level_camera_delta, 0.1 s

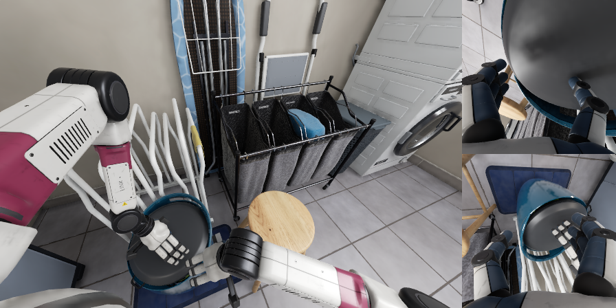R -62 563 127, -37 92 15, -85 -27 -46, 95, tips 0 -56 146, 23 61 147, 0 57 147, -23 64 147. L -215 642 202, 36 93 -2, -65 26 72, 105, tips 0 62 145, 23 -60 147, 0 -60 146, -23 -62 147. Camera 1128, 0 67 74, 100 0 0

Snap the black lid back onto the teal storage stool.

R500500500500500500501t501499500i500500500m500500500r500500500 L500507500500500500499t500500500i500500500m500500500r500500500
